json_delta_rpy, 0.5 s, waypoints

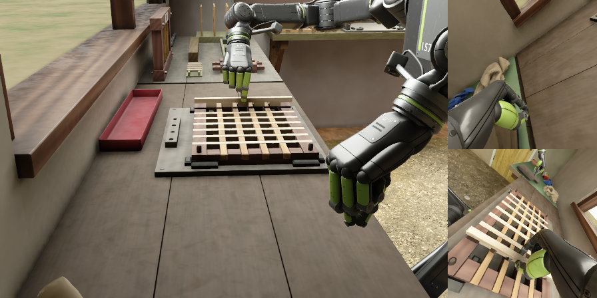R 407 -353 53, 2 2 -100, 23 97 2, 2, tips 16 36 124, 16 60 125, 6 45 62, -10 43 56, -22 42 51. L 443 356 85, -1 -1 -100, -100 -1 1, 0, tips 14 -38 123, 19 -49 125, 6 -44 68, -10 -41 60, -21 -40 55. Base. Camera 706 836 378, -19 -91 -36, -98 20 -1

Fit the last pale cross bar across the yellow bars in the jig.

{"right": {"position": {"x": 0.6, "y": -0.6, "z": -2.5}, "grip": 0.00, "thumb": {"thumb_x": 1.4, "thumb_y": 10.6, "thumb_z": -3.2}, "index": {"index_x": 1.4, "index_y": -10.2, "index_z": -3.3}, "middle": {"middle_x": 0.0, "middle_y": 0.0, "middle_z": -0.1}, "ring": {"ring_x": -0.1, "ring_y": 0.2, "ring_z": -0.3}, "little": {"little_x": 0.3, "little_y": 0.0, "little_z": 0.0}}, "left": {"position": {"x": 0.2, "y": 0.1, "z": -0.1}, "rotation": {"roll": -0.1, "pitch": 0.0, "yaw": 0.0}, "thumb": {"thumb_x": 1.0, "thumb_y": -2.9, "thumb_z": -0.4}, "index": {"index_x": -0.1, "index_y": -2.1, "index_z": 0.0}, "middle": {"middle_x": 0.0, "middle_y": 0.0, "middle_z": -0.1}, "ring": {"ring_x": -0.1, "ring_y": -0.1, "ring_z": -0.1}, "little": {"little_x": 0.4, "little_y": 0.0, "little_z": -0.1}}, "base": {"forward": 0.0, "left": -0.1, "turn_left": 0.0}}
